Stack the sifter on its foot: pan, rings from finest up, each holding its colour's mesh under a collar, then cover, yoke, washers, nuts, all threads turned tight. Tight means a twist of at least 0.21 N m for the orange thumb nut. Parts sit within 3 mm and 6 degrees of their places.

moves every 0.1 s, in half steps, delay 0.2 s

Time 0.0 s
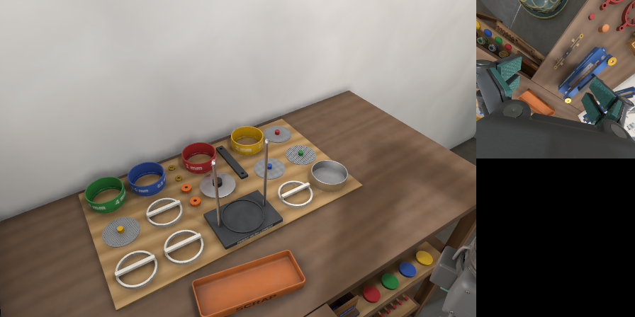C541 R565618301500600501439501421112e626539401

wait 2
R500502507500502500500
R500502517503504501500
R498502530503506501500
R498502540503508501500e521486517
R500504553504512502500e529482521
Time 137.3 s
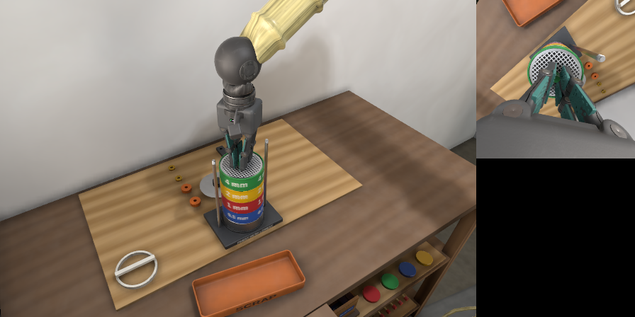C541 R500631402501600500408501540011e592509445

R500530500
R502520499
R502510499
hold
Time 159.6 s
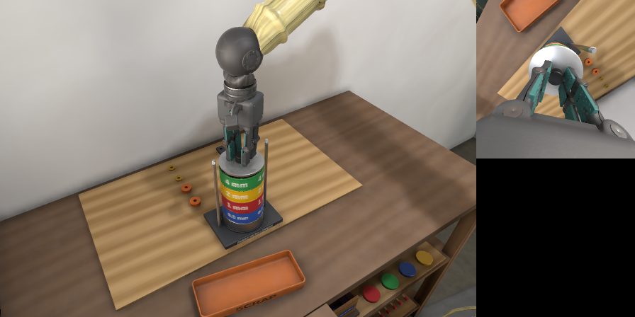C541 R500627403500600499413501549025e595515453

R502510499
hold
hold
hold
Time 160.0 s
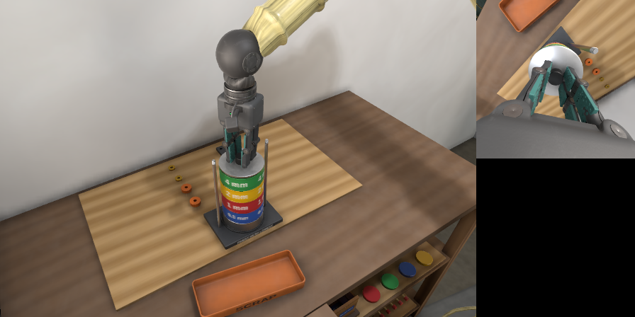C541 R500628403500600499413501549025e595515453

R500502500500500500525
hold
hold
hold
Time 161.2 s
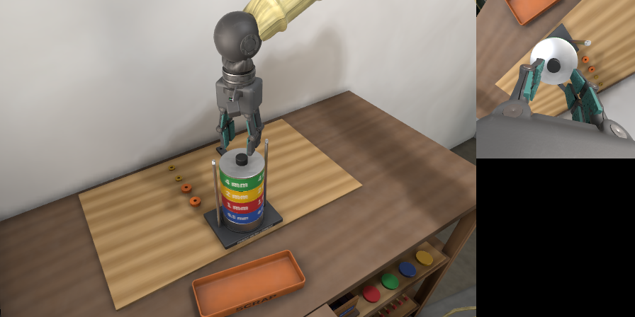C541 R499620407501600500408501540050e598515455

R483534596500464500500
R487546591502462499500
R488556585503462501500
R485564582501464502500
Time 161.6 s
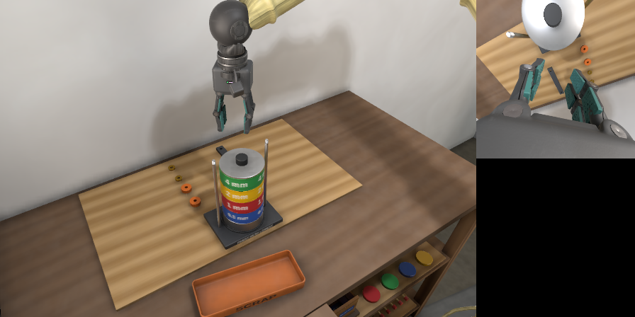C541 R496624428501600499401501513050e602525465

R486570577500464500500
R489574573502464499500
R490582564503464501497
R491586554501464502500
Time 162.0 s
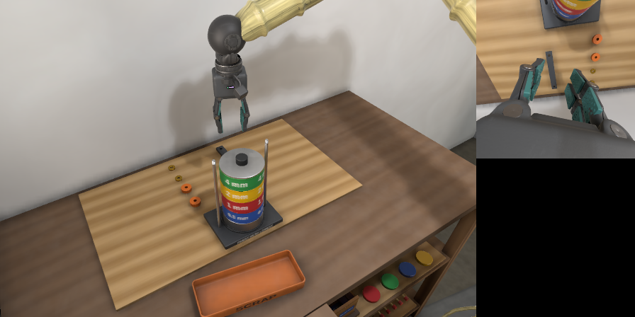C541 R493638446502600499401502485050e602537474

R493588543501464502500e484546516
R496586529501466502500e483540511
R498572516501474502500e484534508
R499554506501484502500
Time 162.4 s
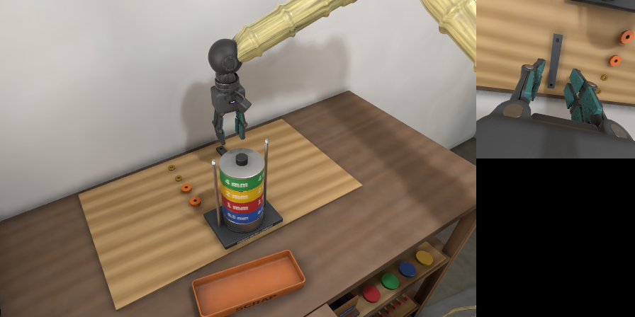C541 R491656457502600500409502459047e599549479

R500532500501490502500
R501514497
hold
hold
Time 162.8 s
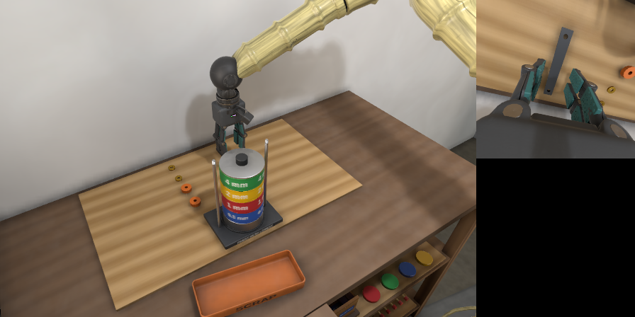C541 R491667459501600500414501449047e596554480

hold
hold
R500520500
R500540500
R500550500
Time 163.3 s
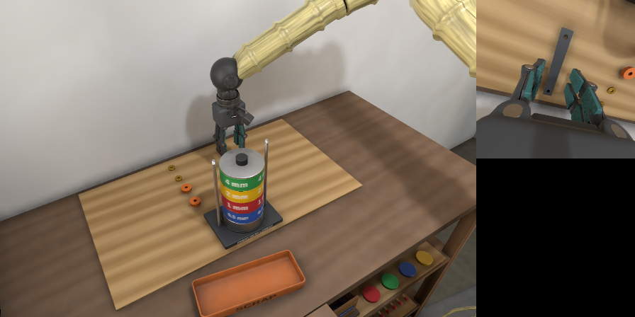C541 R491667459501600500414501449047e596555480

R500546500
R499534498
R501520497
R499510498
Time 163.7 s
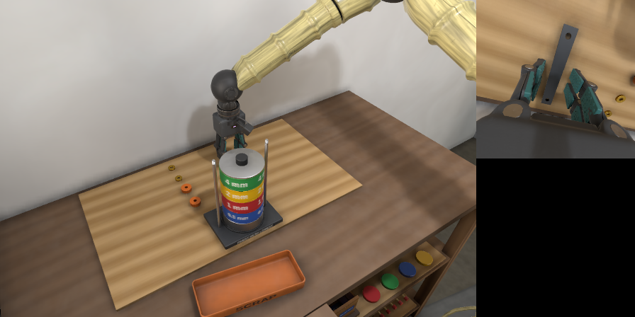C541 R491677459501600500414501449047e593558480

R500506500
hold
hold
R501498497500500500466
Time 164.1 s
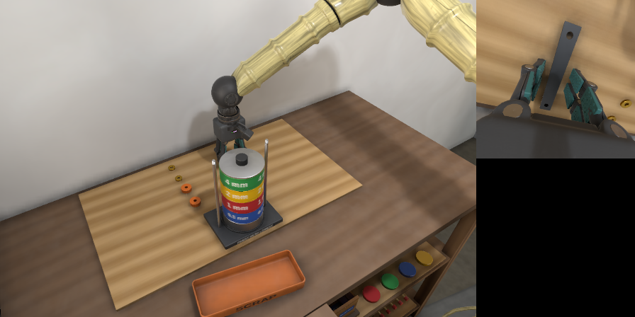C541 R491680459501600500414501449047e591560480

hold
hold
hold
hold
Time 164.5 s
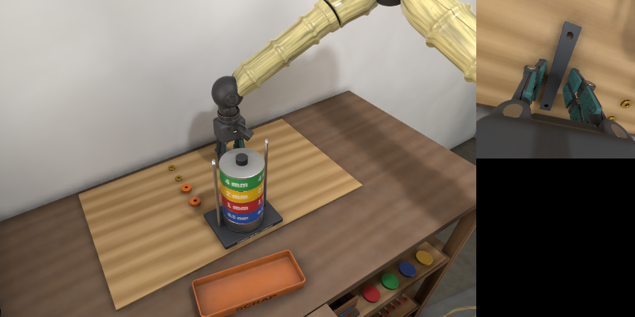C541 R491680459501600500414501449033e591560480

hold
R502494499
R502470499500504500500
R501442497500510500500
R501422490500522500500
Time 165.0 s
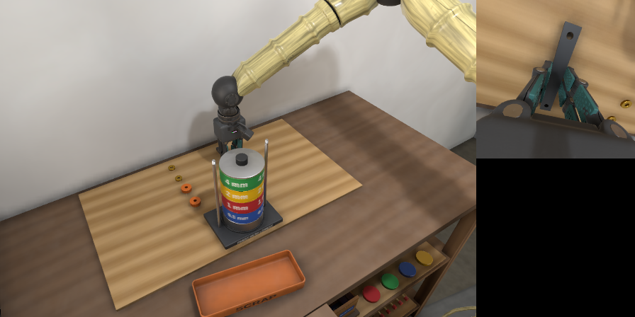C541 R491680459501600500414501449024e592560480

R502418484500530500500e517454489
R502418477500534500500e514452486
R505420472502536499500
R507422467502538499500
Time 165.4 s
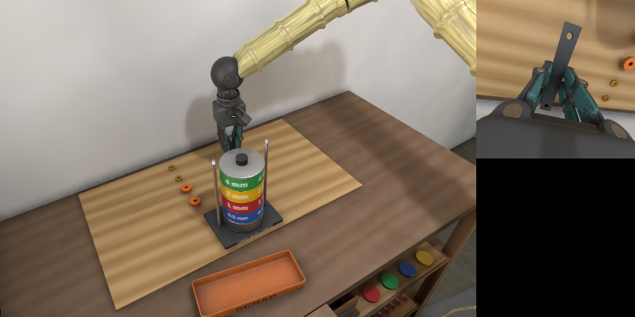C541 R491664457501600500406500465024e596553480

R506424462499536498500
R504426459499536498500
R505428458500536500500
R508430454500536500500
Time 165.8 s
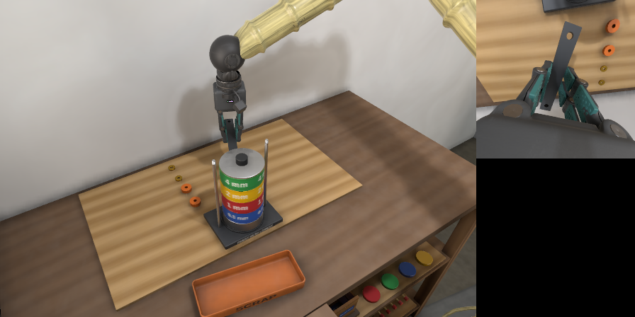C541 R492647450501600500400501493024e599543476

R508432451500536500500
R507432449499536498500
R509434448499536498500e505450468
R508436447500536500500e504448463
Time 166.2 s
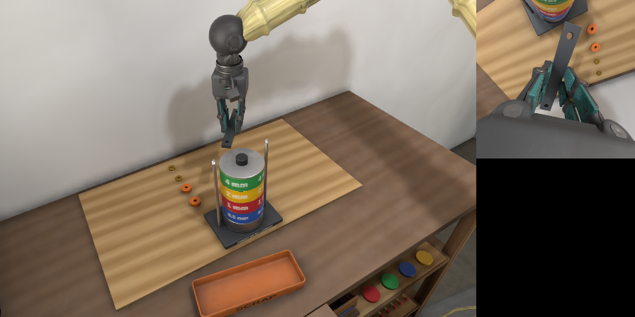C541 R494633440501600500402501520024e602534472

R508438444500536500500e504450463
R510442440500534500500e503452462
R509444438500534500500
R510448436500536500500
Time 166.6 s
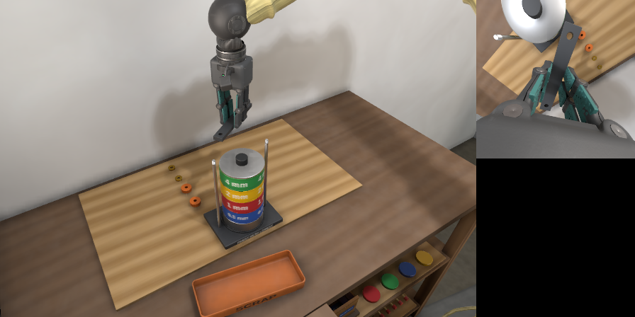C541 R495619428501600500411501546024e603523464

R510454433499536498500
R511466427499536498500
R511484427500536500500
R510516440500534500500e486468454
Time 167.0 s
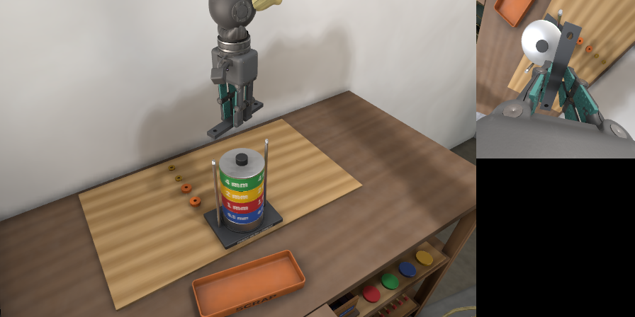C541 R498609414501600500427501568024e604512455

R507544457498532501500e477480462
R503548479498524501500
R500538493500514500500
R502520499
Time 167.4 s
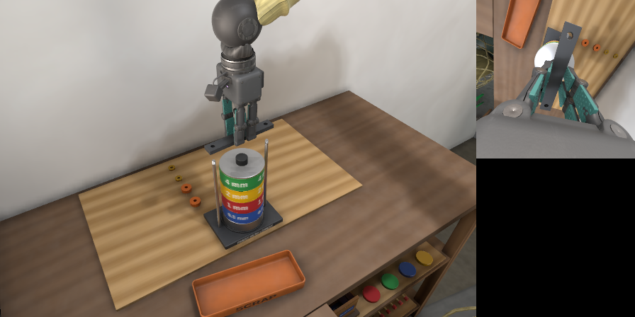C541 R499615403501600500446500584024e600505445

R502506499
hold
hold
R499502498
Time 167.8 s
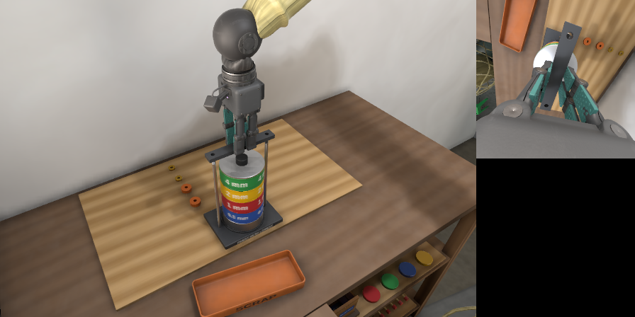C541 R500619403501600501450500586024e598505444

R501506497
hold
R500502500
R500500500
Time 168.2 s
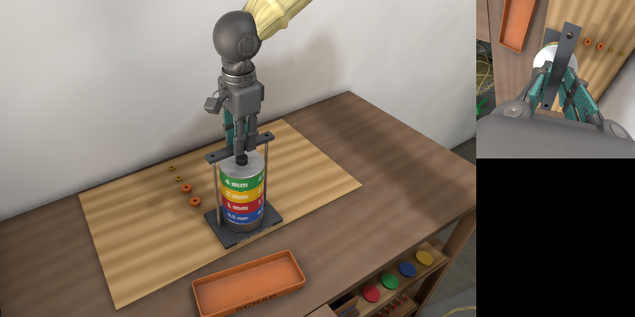C541 R500620402501600501450500586024e597506444

hold
R502500499
hold
R502502499
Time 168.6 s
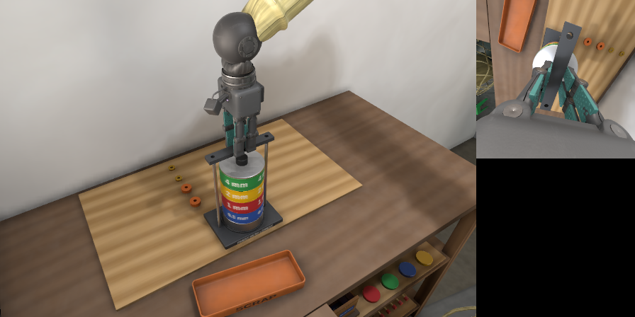C541 R499620403501600501450500586024e597506444

R499502498
hold
hold
hold
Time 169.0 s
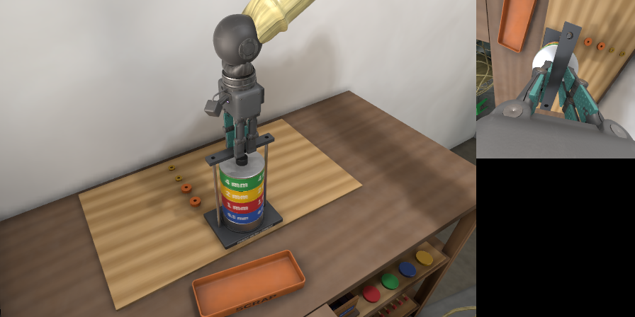C541 R499621402501600501450500586024e596506444

R502512499
R502524499
R500522500
R499510498
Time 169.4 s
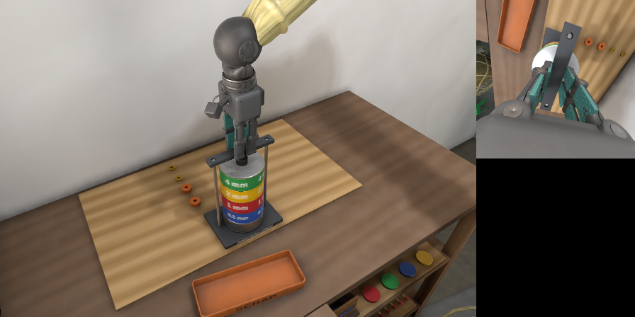C541 R500624402501600501449500586024e595507444

R502502499
hold
hold
hold
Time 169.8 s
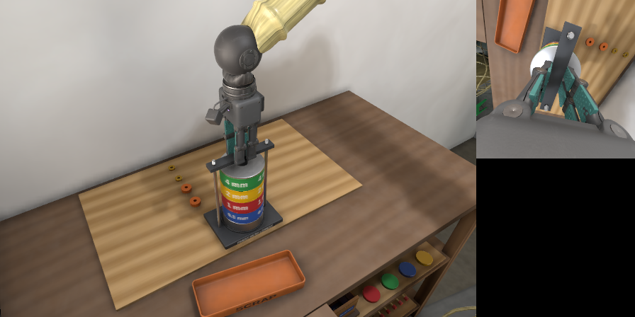C541 R500626402501600501450500586024e594507444

R499500498500500500524
hold
hold
hold
R498484501500498500500
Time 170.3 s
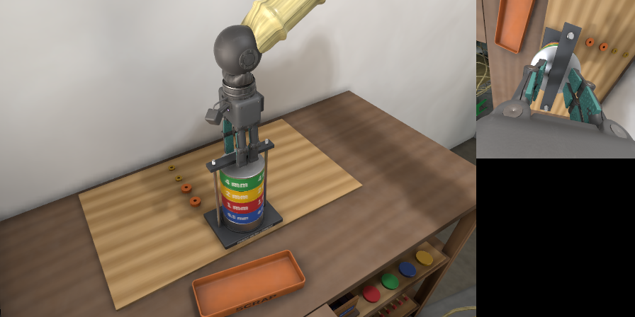C541 R499626402501600500450500586048e594507444

R493456507500492500500
R475452520500484500500
R449478542500476500500e482526517
R428512558500470500497e460542522
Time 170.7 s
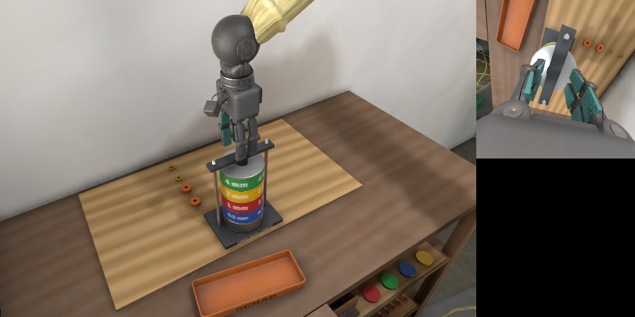C541 R498620404501600500446500584048e596507445

R423538561500468500497e449554525
R428550558500468500500e444558521
R433558555501470502500
R434562552501470502497
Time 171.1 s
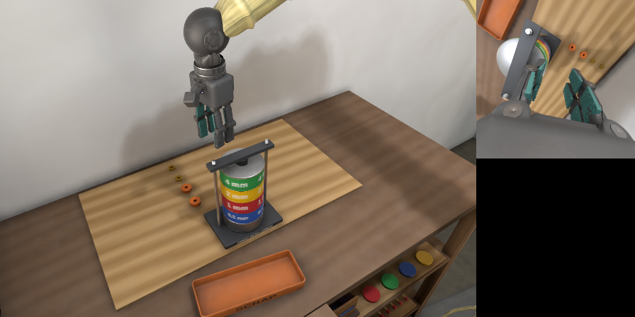C541 R483623416502600500429501570045e589516450

R435566554501470502500
R436570552501468502500
R440572550501468502500
R445576547501470502500e450564505
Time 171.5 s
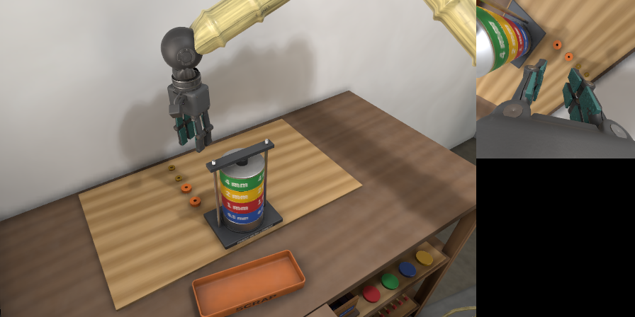C541 R469637427502600500415502552042e577529454

R445578544499470503500e451564502
R451580538501470502497
R459578532501472502500
R471566522502478503500
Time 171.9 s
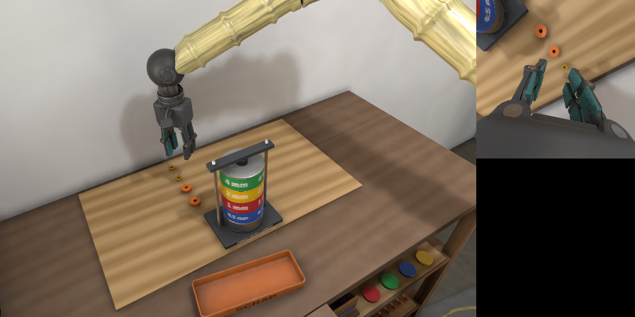C541 R457653438502600499405502531042e566544455

R486550512502486503497
R497530502501492502497
R499514498
R499504498
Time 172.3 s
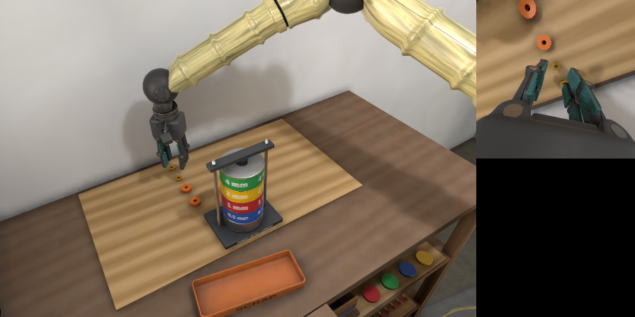C541 R452666442502600500402502518039e559555455

hold
hold
hold
R500520500
R500542500
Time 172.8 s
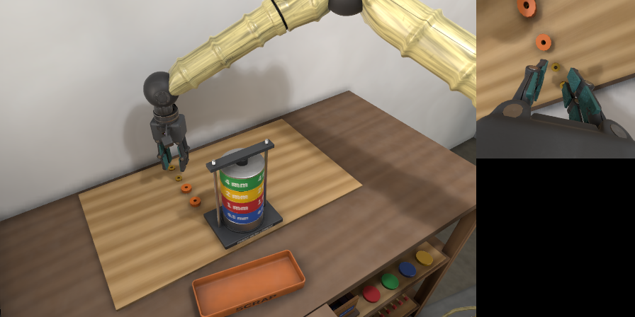C541 R452667442501600500401501517039e559556455

R500552500
R501548497
R501536497
R501522497
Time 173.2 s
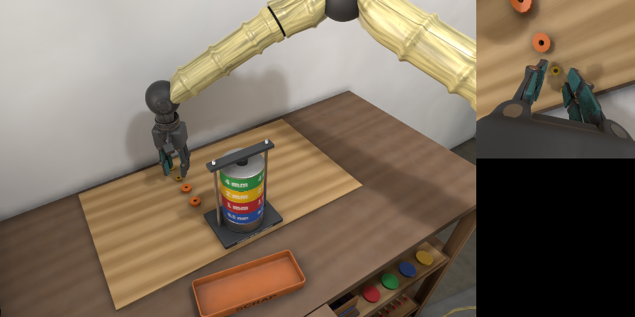C541 R452674442502600500401502517039e557560456

R502510499
R502506499
hold
hold
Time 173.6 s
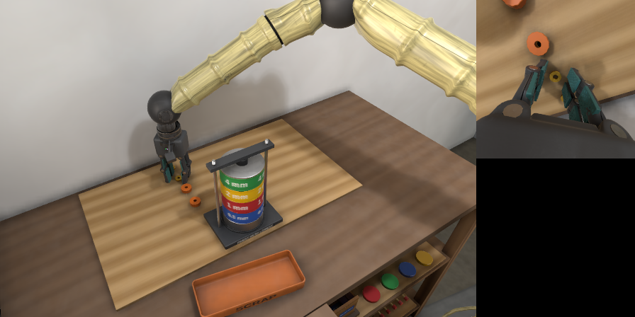C541 R452680442502600500401501517039e555563455

R502500499500500500470
hold
hold
R499498498
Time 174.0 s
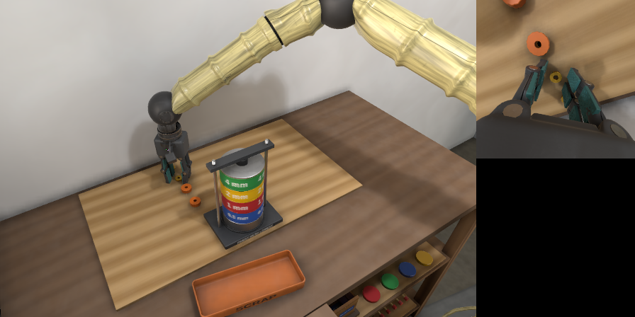C541 R452681442501600500401501517039e555563456

hold
hold
hold
hold
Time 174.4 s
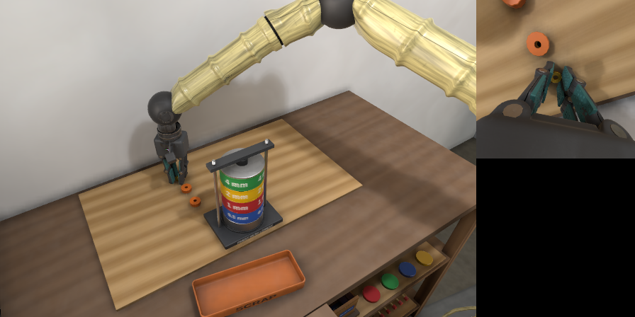C541 R452681442501600500401501517017e555563456

R500494500
R502470499e509480499
R502440496e516464499
R507414488e523452499
R513404479500500500500e529446500
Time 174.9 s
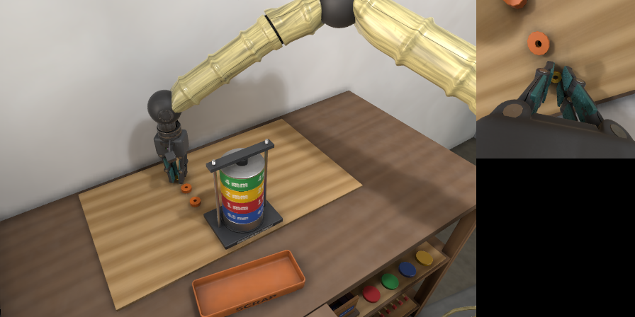C541 R452679442501600500401501517017e556562455

R520404469e532442500
R526408463e533442499
R530412455e534444497
R534414450e534446494
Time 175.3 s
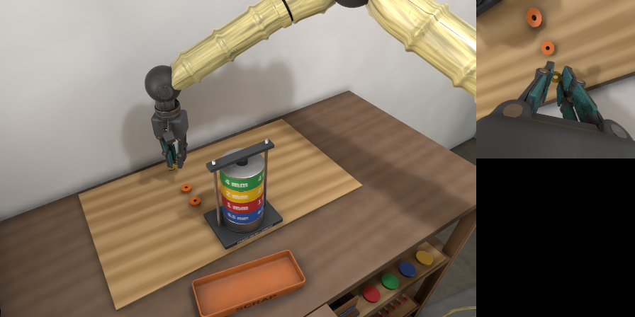C541 R455659438500600500401500517017e562550456

R536418447e534448494
R539422443e533450492
R541428439e532450490
R544430437e532452490
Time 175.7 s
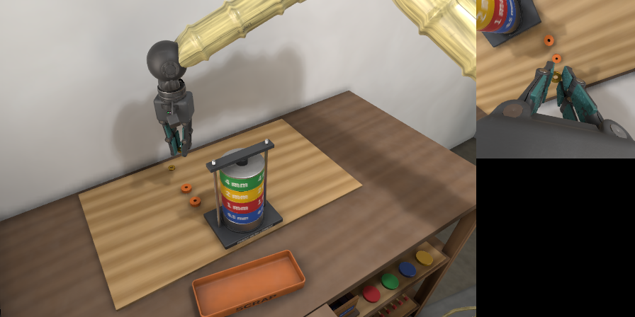C541 R462641428500600501401500517017e570538455

R546432433e533454488
R547438430e532456486
R548444429e529458485
R550452428e526462485
